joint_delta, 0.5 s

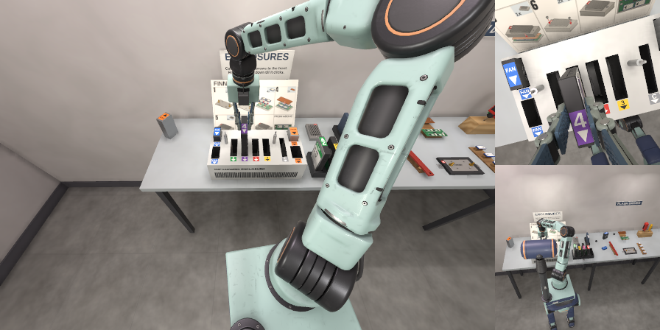R joints 41 33 66 100 -36 64 -136, 521 54 248, 9 -1 -100, -15 -99 0, 25. Torso joints 361. Base. Head -9 53. Camera -6 124 690, 60 -9 -79, -15 -99 0

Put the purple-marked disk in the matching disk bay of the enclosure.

R452565456460480520499475 B500500500
